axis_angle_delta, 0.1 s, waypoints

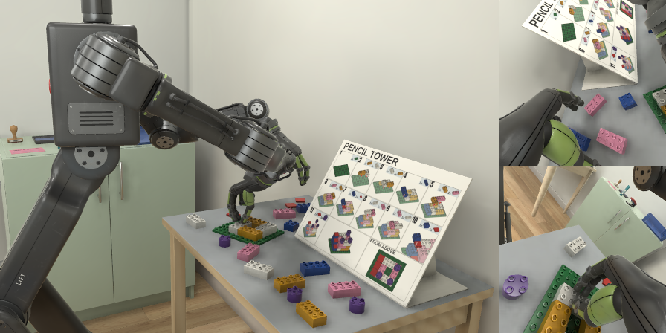R 377 128 44, -4 5 -100, -60 80 6, 9, tips 16 36 123, 24 61 125, 6 61 125, -9 40 63, -22 39 57. L 538 231 123, 0 0 -100, -76 65 0, 96, tips 15 9 124, 24 -103 125, 6 -103 125, -10 -40 66, -22 -39 60. Base. Camera 68 -1175 549, 24 94 -26, 97 -24 3

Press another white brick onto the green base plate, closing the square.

right position: 0.2 -0.4 1.0; rotation: -0.07 -0.89 0.45 0.3; gripper: 2.1; thumb: 0.0 -0.7 0.1; index: 0.0 0.3 0.0; middle: 0.0 0.2 0.0; ring: 0.0 0.0 0.2; little: 0.0 0.0 0.2
left position: 6.4 2.0 -4.0; rotation: 0.00 -0.01 1.00 24.2; thumb: 0.0 0.3 0.0; index: 0.0 -0.2 0.0; middle: 0.0 -0.3 0.0; ring: 0.0 0.0 0.0; little: 0.0 0.0 0.0
base: 0.0 0.0 0.0
